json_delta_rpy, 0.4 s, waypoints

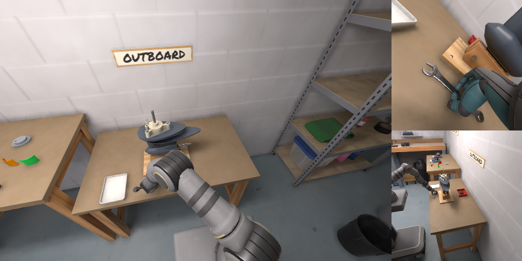R 485 265 -2, 0 0 -100, 99 -15 0, 3, tips 15 27 90, 15 48 91, 5 37 56. Base. Head -12 44. Camera 20 143 817, 70 -15 -69, -21 -98 0

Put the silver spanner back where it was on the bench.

{"arm": {"position": {"x": 0.0, "y": 0.0, "z": 20.0}, "rotation": {"roll": -0.3, "pitch": -0.1, "yaw": 0.4}, "grip": 0.00, "thumb": {"thumb_x": 0.6, "thumb_y": 3.7, "thumb_z": -1.3}, "index": {"index_x": 0.8, "index_y": -2.7, "index_z": -1.5}, "middle": {"middle_x": 0.0, "middle_y": 0.0, "middle_z": -1.7}}, "base": {"forward": -0.2, "left": -0.8, "turn_left": 0.0}, "head": {"pan": 0.1, "tilt": 0.0}}
